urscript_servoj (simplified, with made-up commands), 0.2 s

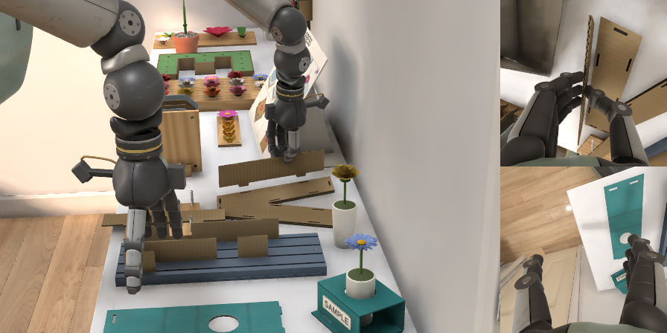R joints -36 135 21 115 -53 22 54, 475 -361 225, 0 0 -100, 0 100 0, 126, tips 0 -75 145, 23 74 147, 0 74 147, -23 74 147. L joints 99 36 -130 74 -67 13 -113, 581 379 75, -9 15 -99, 47 -86 -17, 0, tips 0 8 145, 23 -7 147, 0 -7 147, -23 -7 147. Torso joints 754. Camera 776 -1331 771, -15 91 -39, 99 15 -3
right: servoj([-0.6276, 2.3497, 0.3642, 2.0047, -0.9332, 0.3798, 0.9508])
right: rq_move(0)
right: set_thumb([0.000, -0.075, 0.145])
right: set_index([0.023, 0.074, 0.147])
right: set_middle([0.000, 0.074, 0.147])
right: set_ring([-0.023, 0.074, 0.147])
left: servoj([1.7284, 0.6245, -2.2726, 1.2927, -1.1710, 0.2200, -1.9753])
left: rq_move(255)
left: set_thumb([0.000, 0.008, 0.145])
left: set_index([0.023, -0.007, 0.147])
left: set_middle([0.000, -0.007, 0.147])
left: set_ring([-0.023, -0.007, 0.147])
set_torso([0.754])

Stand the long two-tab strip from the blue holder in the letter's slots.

left: servoj([1.7274, 0.6201, -2.2710, 1.2906, -1.1722, 0.2211, -1.9730])
left: set_thumb([0.000, -0.013, 0.133])
left: set_index([0.023, 0.004, 0.142])
left: set_middle([0.000, 0.004, 0.142])
left: set_ring([-0.023, 0.004, 0.142])
